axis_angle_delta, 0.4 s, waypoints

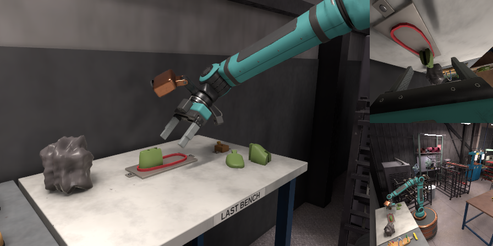R 466 341 86, -12 68 -72, -99 -16 1, 96. Camera -236 592 287, 91 -37 -20, -38 -93 -1

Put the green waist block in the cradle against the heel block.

position: -3.1 -10.5 0.3; rotation: -0.22 0.02 -0.97 30.0; gripper: 10.5
